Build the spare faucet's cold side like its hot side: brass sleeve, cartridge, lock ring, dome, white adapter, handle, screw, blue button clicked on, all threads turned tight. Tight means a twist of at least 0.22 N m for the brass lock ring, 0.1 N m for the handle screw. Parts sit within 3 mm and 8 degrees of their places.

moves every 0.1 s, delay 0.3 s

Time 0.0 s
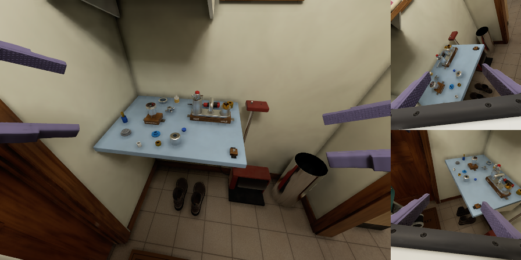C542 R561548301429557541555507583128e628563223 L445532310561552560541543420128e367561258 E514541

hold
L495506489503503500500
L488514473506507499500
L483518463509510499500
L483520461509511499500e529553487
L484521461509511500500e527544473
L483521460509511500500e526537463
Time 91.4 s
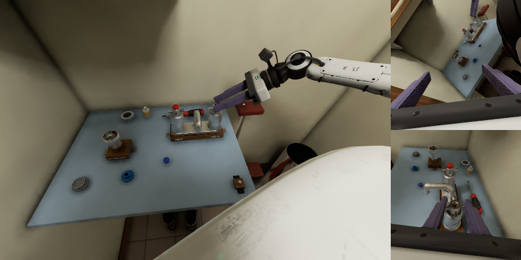C548 R518586361420559510513500599044e620536296 L414543224518538591570560461128e408592162 E470548

R515504453501492498500e515502469 Le500499500
R515515451501492497500e514503467
R515521452500492497500e512501468
R515526454499493497500e508499469
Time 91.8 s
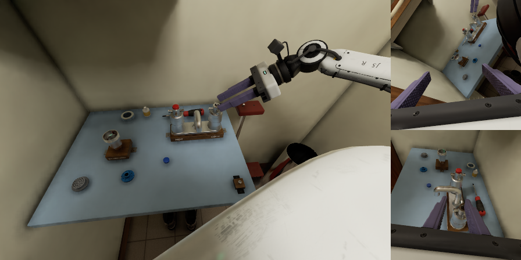C548 R523581346421562505504497600044e625536286 L414543224518538591570560461128e408592162 E470548

R514528455499493497500e507498471
R514529456500493496500e506497474
R514530457500493496500e505496474
R514530459499494497500e504495476
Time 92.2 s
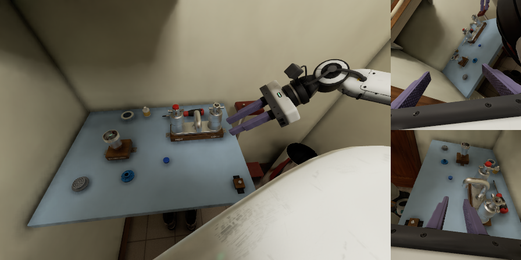C548 R529592325424565497493497600037e630536271 L414543224518538591570560461128e408592162 E470548

R513529464498495497500e502494483
R510527470499495497500e500497491
R507524480499496497500
R504518490499497497500
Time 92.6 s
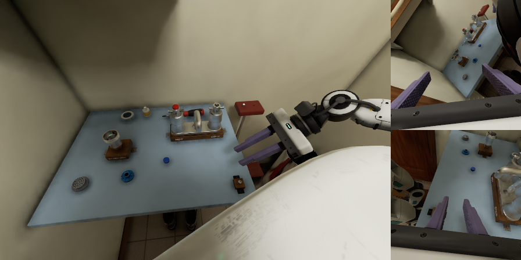C548 R534604308427568491485498599037e631534261 L414543224518538591570560461128e408592162 E470548

R502510495
R501504499
hold
hold
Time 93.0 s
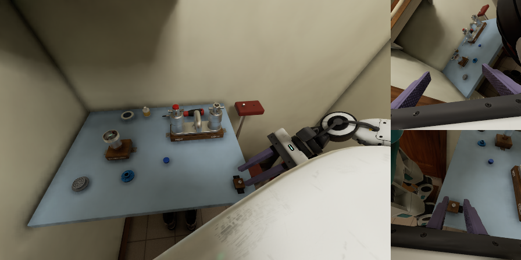C548 R537613301431571486480500598037e631533261 L414543224518538591570560461128e408592162 E470548

hold
hold
R495504499
R490509498500500500463
R492511498
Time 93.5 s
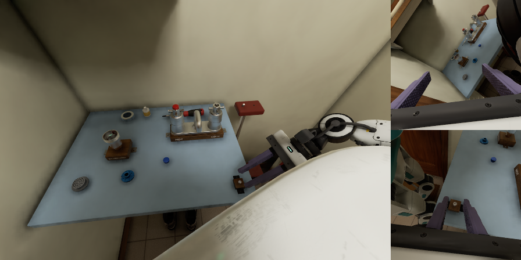C548 R537614301431571486480500598037e631533262 L414543224518538591570560461128e408592162 E470548

R497510499
R500506500
hold
hold
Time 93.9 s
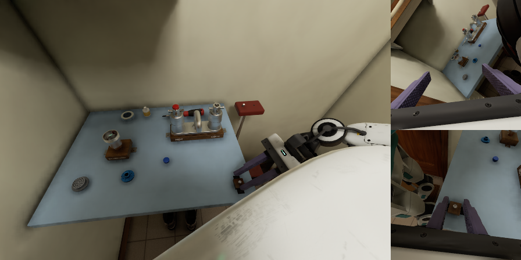C548 R534618300431571486480500598020e630534267 L414543224518538591570560461128e408592162 E470548

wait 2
R500490501500501500500
R500479505500503500500
R498472516500506500500
R495469527500509500500e500503496
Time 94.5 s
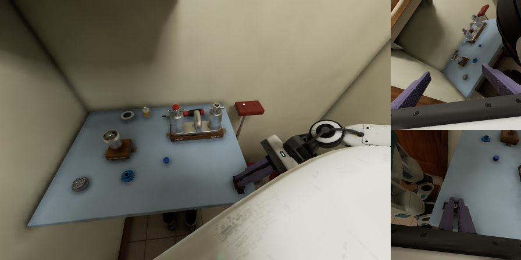C548 R534618300431571486480500598009e631533265 L414543224518538591570560461128e408592162 E470548

R494469536500510500500
R495471540500511500500
R495472542500512500500
R495472543500512501500
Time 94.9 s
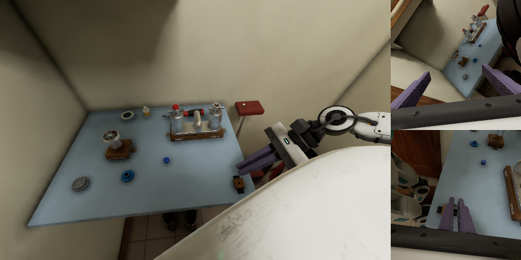C548 R533603311430571495492500600009e631533264 L414543224518538591570560461128e408592162 E470548

R495473544501512501500
R495474544501513500500
R494476544500513500500
R494478544501512500500
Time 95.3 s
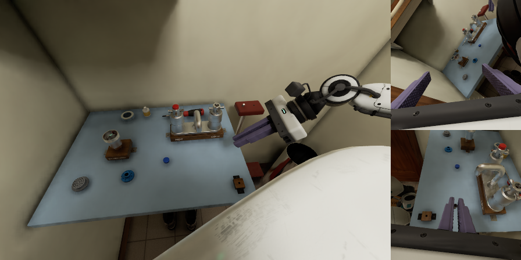C548 R531592328430571505508501600009e630533272 L414543224518538591570560461128e408592162 E470548

R495483540501511500500
R495487534501510501500
R496492525501508501500
R498497516500506500500
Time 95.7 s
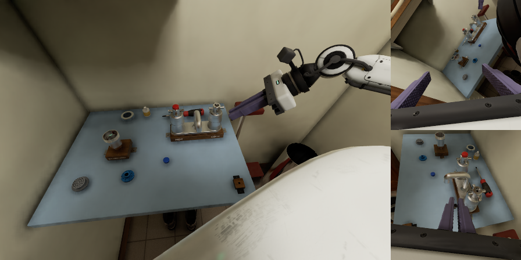C548 R528581349433571520528500596009e627534282 L414543224518538591570560461128e408592162 E470548

R499499508500504500500
hold
hold
hold
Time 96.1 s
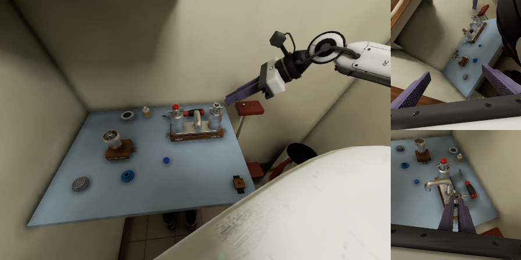C548 R527579357434571526537500593009e625534287 L414543224518538591570560461128e408592162 E470548

hold
hold
R491500504
R481500507
R478502508501500500500
